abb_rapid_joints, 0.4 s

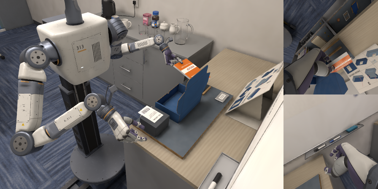R joints 28 34 -42 129 1 -74 117, 552 -85 1057, 54 66 -53, 78 -63 0, 27, tips 15 18 124, 16 76 125, 6 43 74, -10 40 66, -21 39 59. L joints -40 20 67 114 81 -69 135, 286 592 976, 100 -2 -4, 4 -1 100, 0, tips 16 -42 124, 16 -62 123, 7 -44 63, -10 -43 56, -22 -42 51. Torso joints 755. Camera 891 -464 1663, -52 57 -63, 73 68 1
T_ROB_R: MoveAbsJ [27.7,33.8,-42.0,129.4,1.0,-74.3,116.7], vmax, fine, tool0;
T_ROB_R: g_MoveTo 27.1;
T_ROB_R: Set_thumb [15.1,17.6,124.1];
T_ROB_R: Set_index [15.5,75.9,125.0];
T_ROB_R: Set_middle [6.1,43.5,74.4];
T_ROB_R: Set_ring [-10.1,39.8,66.3];
T_ROB_R: Set_little [-21.0,39.2,59.4];
T_ROB_L: MoveAbsJ [-39.7,20.3,66.8,114.2,80.5,-69.2,134.8], vmax, fine, tool0;
T_ROB_L: g_MoveTo 0.0;
T_ROB_L: Set_thumb [15.9,-41.5,123.9];
T_ROB_L: Set_index [15.9,-61.7,122.6];
T_ROB_L: Set_middle [6.5,-44.5,62.9];
T_ROB_L: Set_ring [-9.7,-42.7,55.9];
T_ROB_L: Set_little [-21.9,-42.1,51.0];
Set_torso [754.6];

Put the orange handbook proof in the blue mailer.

T_ROB_R: g_MoveTo 26.8;
T_ROB_R: Set_thumb [15.1,17.8,124.5];
T_ROB_R: Set_index [15.5,76.1,125.0];
T_ROB_R: Set_middle [6.9,43.6,74.1];
T_ROB_R: Set_ring [-10.1,39.8,66.5];
T_ROB_R: Set_little [-21.5,39.2,58.9];
T_ROB_L: MoveAbsJ [-41.4,27.6,68.5,107.0,98.0,-82.1,115.7], vmax, fine, tool0;
T_ROB_L: Set_thumb [20.4,-78.1,101.2];
T_ROB_L: Set_index [21.0,-33.3,109.9];
T_ROB_L: Set_middle [6.5,-44.1,63.2];
T_ROB_L: Set_ring [-9.8,-42.9,55.6];
T_ROB_L: Set_little [-21.5,-41.3,51.0];
